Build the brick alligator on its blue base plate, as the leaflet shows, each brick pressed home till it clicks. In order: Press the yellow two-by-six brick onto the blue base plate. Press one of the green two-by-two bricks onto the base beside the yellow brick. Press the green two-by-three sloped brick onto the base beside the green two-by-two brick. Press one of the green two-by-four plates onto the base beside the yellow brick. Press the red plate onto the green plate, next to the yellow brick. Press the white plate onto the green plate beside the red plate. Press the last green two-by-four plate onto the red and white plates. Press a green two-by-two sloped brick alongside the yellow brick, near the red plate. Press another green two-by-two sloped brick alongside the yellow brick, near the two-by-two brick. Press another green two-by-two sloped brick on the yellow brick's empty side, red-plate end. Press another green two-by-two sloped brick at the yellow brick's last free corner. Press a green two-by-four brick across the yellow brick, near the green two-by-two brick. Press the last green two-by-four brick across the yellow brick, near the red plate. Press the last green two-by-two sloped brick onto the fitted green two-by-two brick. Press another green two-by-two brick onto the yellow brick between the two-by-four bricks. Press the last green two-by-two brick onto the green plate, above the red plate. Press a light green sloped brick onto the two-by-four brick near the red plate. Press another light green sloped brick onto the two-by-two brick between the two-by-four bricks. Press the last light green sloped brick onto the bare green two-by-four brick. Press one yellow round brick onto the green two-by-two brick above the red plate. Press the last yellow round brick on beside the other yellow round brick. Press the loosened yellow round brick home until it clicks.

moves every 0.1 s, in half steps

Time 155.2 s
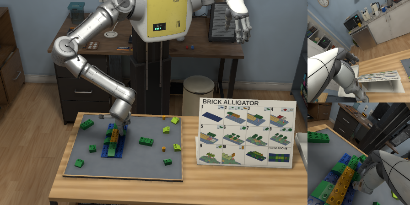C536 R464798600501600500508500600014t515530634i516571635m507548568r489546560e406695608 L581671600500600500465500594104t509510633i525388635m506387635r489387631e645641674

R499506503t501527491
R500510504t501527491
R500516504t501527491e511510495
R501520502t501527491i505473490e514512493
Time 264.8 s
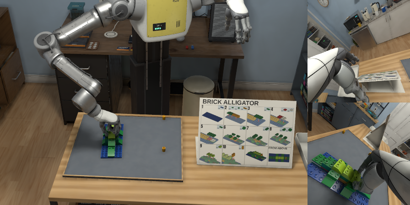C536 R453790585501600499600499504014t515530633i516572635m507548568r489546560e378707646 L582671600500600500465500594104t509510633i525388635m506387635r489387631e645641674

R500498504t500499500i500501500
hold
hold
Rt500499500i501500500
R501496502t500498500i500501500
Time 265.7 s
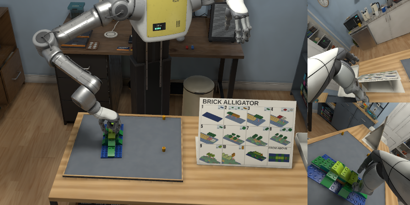C536 R453786584501600499600500503019t515527634i516575635m507548568r489546560e377704645 L581670600500600500465500594104t509510633i525388635m506387635r489387631e645641674

R505490469501502502500m500498508
R505490469501502502500t500500501i500500501m500499511r500498510
R502490481t500504501i500497501
R500488496i501496500
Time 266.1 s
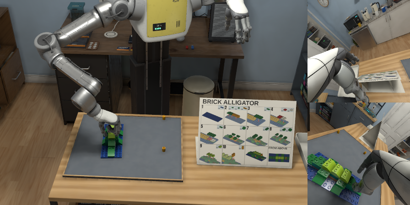C536 R453784577500600500600500502018t515527634i516576636m507546579r489544570e380706641 L581671600500600500465500594104t509510633i525388635m506387635r489387631e645641674

Rt501506500i501493500
Rt501505500i500494500
Rt501505500i500495500
Rt501505500i501494500
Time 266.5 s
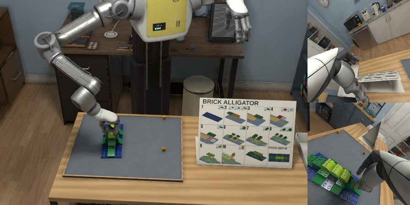C536 R453783578500600500600500502008t516533635i516568636m507547580r489544571e380705641 L581670600500600500465500594104t509510633i525388635m506387635r489387631e645641674

R503500501t501505500i501494500
Rt501505500i501494500
Rt501505500i500494500
R500498504t501505500i500494500
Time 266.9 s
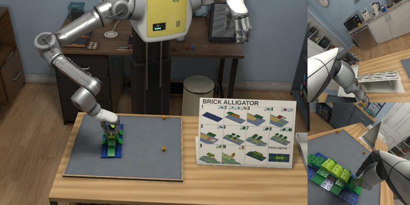C536 R453783577500600500600500502000t517539635i518561636m507547580r489544571e380706641 L581671600500600500465500594104t509510633i525388635m506387635r489387631e645641674

R500500504t501505500i501494500
Rt501505500
R501500502t500503499i501495499
R501502502t501512496i502486495m500500498r500500498
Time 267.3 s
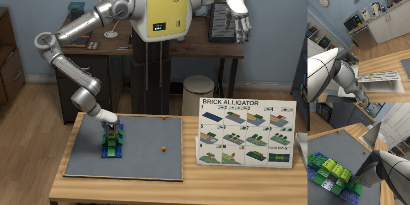C536 R453784578500600500600500502000t517543635i518556636m507547580r489544571e380706641 L581671600500600500465500594104t509510633i525388635m506387635r489387631e645641674

R501518502t500505498i500494498m500500496r500500497
R501532502r500500497
R502532504i501496499m500500497r500500497
R502524504m500500497r500501497
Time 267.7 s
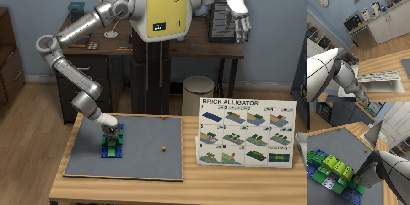C536 R453790577500600500600500502000t517543634i518556636m507547576r489544567e381710641 L581671600500600500465500594104t509510633i525388635m506387635r489387631e645641674

R502524504
R502532504t501508497i501492497
R499534503t502510497m500500501r500500501
R495530504t502514496i501493497
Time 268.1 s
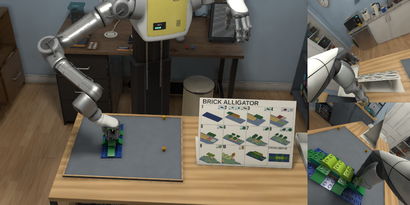C536 R454791577500600499600500502000t516539635i519551634m507547574r489545566e382712641 L582670601500600500465500594104t509510633i525388635m506387635r489387631e645641674

R493518503t502516496i501493498
R493500503t502517495i501492497m500500499
R495472504t502518494i502491496r500500499
R498450510t502517494i502488495
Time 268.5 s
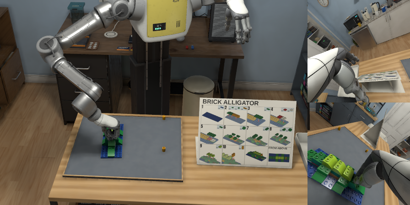C536 R453789577499600500600501502000t517542635i518553635m507547574r489545566e381710641 L581671600500600500465500594104t509510633i525388635m506387635r489387631e645641674

R500454538t501512497i501493498m500500501r500499500
R501480559t502519494i502485494m500501500r500500499e477466522
R502506546t502520493i503484493m500501499
R500520518t502517494i503485494
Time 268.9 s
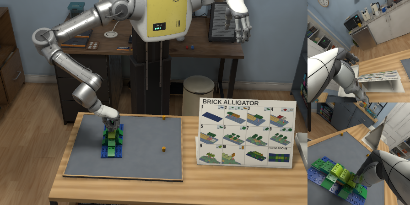C536 R453784586499600499600501502000t517544635i518554635m507548574r489544565e376703645 L582670601500600500465500594104t509510633i525388635m506387635r489387631e645641674

R501530502t501509497i501493498m500499500
R499532498t502519493i502483493
R500536500t502518493m500500499
R500534500t500503499i499497499m500501500
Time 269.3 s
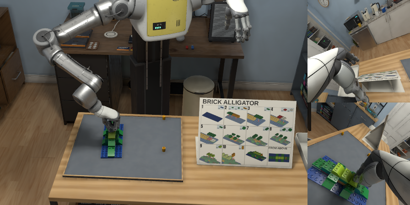C536 R453786586499600499600501502000t518545634i520555636m507547574r489545565e377704645 L581670601500600500465500594104t509510633i525388635m506387635r489387631e645641674

R500522500t500501500i497500500m500500503r500499503
R498508501t501505499i498497499m500499505r500499504
R498496501t503527489i504475488m500500501r500500501
R498486501t503525490i504476489m500500497r500501497
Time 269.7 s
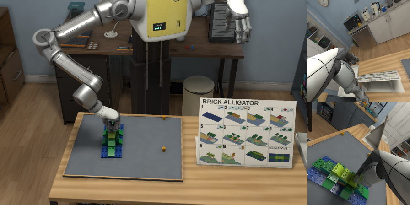C536 R453785585499600500600501502000t518545635i518556636m507547577r489544568e377704645 L582671600500600500465500594104t509510633i525388635m506387635r489387631e645641674

R500484504t503522491i504478491
Rt502521491i503480491m500500497r500501497
Rt502517494i503484494m500501497
Rt500504499i500497499m500500501r500500501
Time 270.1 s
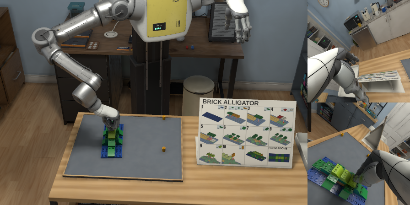C536 R453783586499600500600501502000t518545635i522555636m507547572r489545564e376702645 L581670601500600500465500594104t509510633i525388635m506387635r489387631e645641674

Rt502518494i500483493m500500501
R502498508t500501500i494500500m500500503r500499502
R501498535m500500504r500499503
R499498564i500501500m500500505r500499504
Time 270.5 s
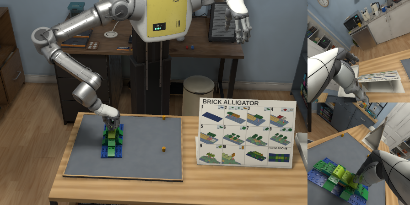C536 R453784588500600500600500502000t517543635i518556636m507547575r489544566e375701647 L581671600500600500465500594104t509510633i525388635m506387635r489387631e645641674

R498498576t502508497i502493498m500500499r500501500
R500500571t501505498i501496499r500501498
R500510542m500500498r500500499
R501522513m500500501
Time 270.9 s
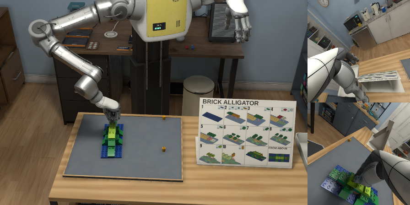C536 R453784601499600499600501502000t517544635i519556636m507547574r489545566e371696653 L581670601500600500465500594104t509510633i525388635m506387635r489387631e645641674

R500530500t501505498i500496498
R500534500t502510497i501491497
R498536501t504521492i503479491m500500499r500500499
R496534502t506531486i505472485m500500497r500501497
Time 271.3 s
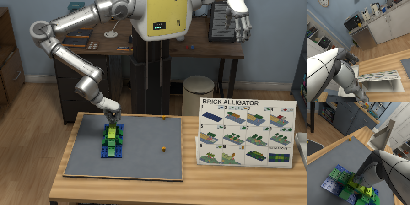C536 R453785602499600499600501502000t517544635i519555635m507547575r489544567e372698653 L582670602500600500465500594104t509510633i525388635m506387635r489387631e645641674

R498520501i505472486
R498506501m500500497r500501497
R499494503t504531486m500500497r500501497
R500486504t503530487m500500497
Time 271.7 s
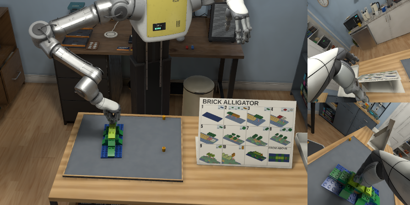C536 R453785601499600500600501502000t518545634i518555635m507548571r489545563e371697653 L581671600500600500465500594104t509510633i525388635m506387635r489387631e645641674

R500484504t503528488i505473487m500500497r500501498
R502490504t503523491i504478490m500501498
Rt502517494i503484494m500501500r499500500
Rt501514495i502488495m500500502r500499502
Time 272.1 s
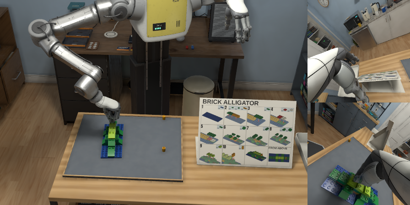C536 R453784602499600500600501502000t518545635i520555636m507548569r489546561e371695653 L581670601500600500465500594104t509510633i525388635m506387635r489387631e645641674

Rt501512496i500490496m500499503r500499503
Rt501511496m500499504r500499504
Rt504522491i502478490m500500502r500500502
Rt503517493i502482493m500500497r500501497
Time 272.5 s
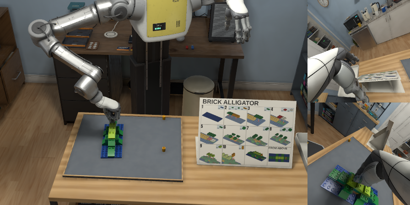C536 R453784601500600500600500502000t518545635i519556636m507547573r489545565e371695653 L581671600500600500465500594104t509510633i525388635m506387635r489387631e645641674

Rt502510496i501489496m500500497r500501497
Rt500502499i499497499m500500497r500501497
Ri498498499m500501500r500499500
Rt501503498i500497499m500500502r500499502
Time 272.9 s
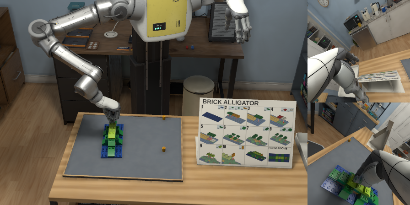C536 R453784601499600500600501502000t517544635i518557636m507548569r489546561e371695653 L581670600500600500465500594104t509510633i525388635m506387635r489387631e645641674

Rt501504498m500500503r500499503
R504498503t501503498i501497499m500499503
R509498500t500497499i500503500m500500504r500499503
R523498492500498500500t498488500i498513501m499500506r500499505
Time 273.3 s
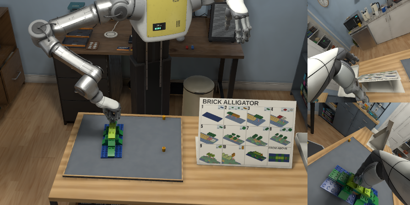C536 R454784601500600500600500502000t517543634i519557636m507547573r489545565e371696653 L581670600500600500465500594104t509510633i525388635m506387635r489387631e645641674

R550498479500496500500t498484500i498518501m499500507r500499506
R579498465500494500500i498514500r500499505
R603498451500492500500t499494500m500500502
R618498446498490501500t500499500
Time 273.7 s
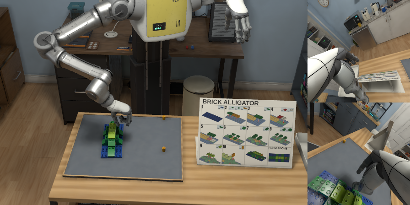C536 R469784594500600500600500507016t515528634i517573636m506547580r489543571e380709643 L581670600500600500465500594104t509510633i525388635m506387635r489387631e645641674

R623498447498490501500
R621502447499490498500
R620514446499490498500
R615528448497490499500t500501501
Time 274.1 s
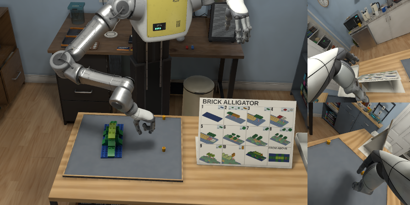C536 R492785583500600501599500514016t515528634i517574636m507547580r489543571e401724626 L581671600500600500465500594104t509510633i525388635m506387635r489387631e645641674

R601536457497492499500
R581534466497494499500t500501500
R548526480
R521518492497498499500
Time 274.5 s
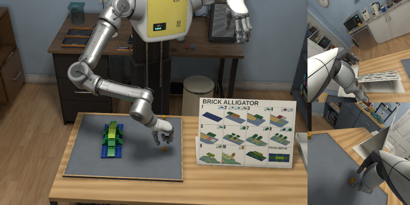C536 R513793573500600500598500520015t515529634i517574636m507547580r489543571e420730617 L582671600500600500465500594104t509510633i525388635m506387635r489387631e645641674

R504510500
hold
hold
hold
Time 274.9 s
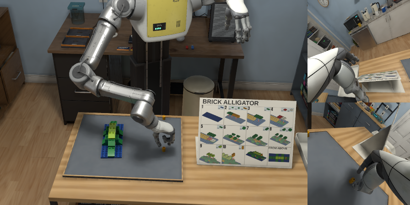C536 R514794573500600500598500520015t515529634i517574636m507547580r489543571e421731617 L581670600500600500465500594104t509510633i525388635m506387635r489387631e645641674

R498504501
R496510502
R497516504
R499522503
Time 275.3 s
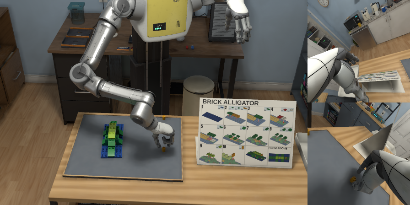C536 R514797573500600500598500520015t515529634i517574636m507547580r489543571e421732618 L582671600500600500465500594104t509510633i525388635m506387635r489387631e645641674

R499520503
R499514503
R501510502
R501506502i500498500
